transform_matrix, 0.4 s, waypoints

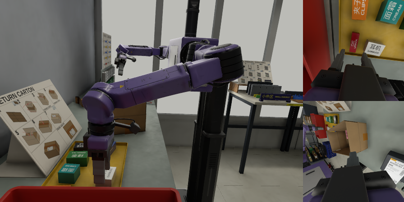R 421 -285 270, 0 71 -71, 26 -68 -68, 0. L 415 556 96, 0 0 -100, -9 -100 0, 53. Base. Camera 336 1055 438, -10 -96 -25, -100 8 5
right matrix: 0.965 0.263 0.004 0.421 0.184 -0.683 0.707 -0.285 0.189 -0.681 -0.707 0.270; gripper: 0.000
left matrix: 0.996 -0.092 -0.002 0.415 -0.092 -0.996 0.001 0.556 -0.002 -0.001 -1.000 0.096; gripper: 0.053
base: 0.000 0.000 0.000

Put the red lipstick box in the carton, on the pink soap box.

right matrix: 0.965 0.263 0.003 0.421 0.184 -0.683 0.707 -0.285 0.188 -0.681 -0.708 0.270
left matrix: 0.996 -0.084 -0.004 0.417 -0.084 -0.997 0.000 0.556 -0.004 0.000 -1.000 0.024
